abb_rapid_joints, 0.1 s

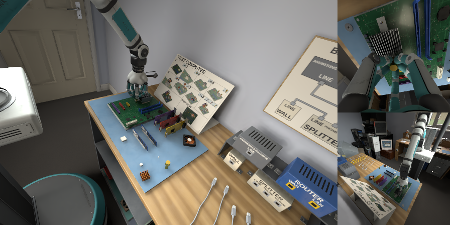R joints -9 39 100 0 41 169, 599 88 75, 0 0 -100, -94 -34 0, 21, tips 0 -19 146, 16 -8 145, 14 11 145, -7 18 146, -20 -2 146. Torso joints 672. Base. Camera 206 -556 581, 57 54 -62, 77 -62 17
MoveAbsJ [-9.2,38.9,100.4,0.1,40.9,169.3], vmax, fine, tool0;
g_MoveTo 20.8;
Set_thumb [0.0,-18.8,145.8];
Set_index [15.9,-7.7,145.4];
Set_middle [13.7,11.2,145.2];
Set_ring [-6.7,17.5,145.6];
Set_little [-19.5,-2.0,145.7];
Set_torso [671.5];
Set_base [0.0,0.0,0.0];

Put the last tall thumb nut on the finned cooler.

g_MoveTo 23.4;
Set_thumb [0.0,-19.1,146.2];
Set_index [17.9,-6.7,145.9];
Set_middle [12.7,14.6,145.9];
Set_ring [-10.1,16.9,146.0];
Set_little [-19.1,-4.1,146.2];
Set_base [0.1,0.0,0.0];
